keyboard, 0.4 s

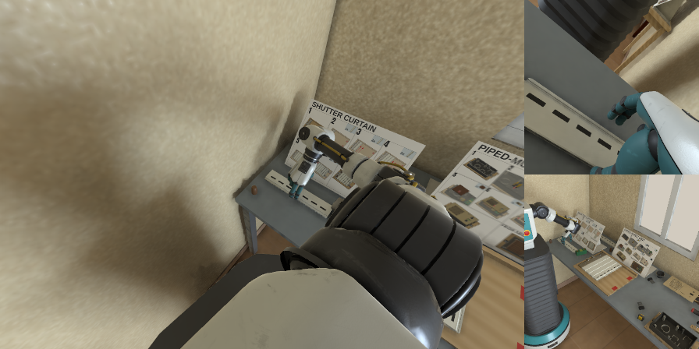R 151 719 446, -1 100 3, -62 2 -79, 67, tips 15 8 125, 23 90 126, 6 89 125, -10 40 65, -22 39 59. Base. Head -42 54. Camera 1542, 0 81 58, 100 0 0

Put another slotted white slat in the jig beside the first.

> a4 f25 w3 k1 z5
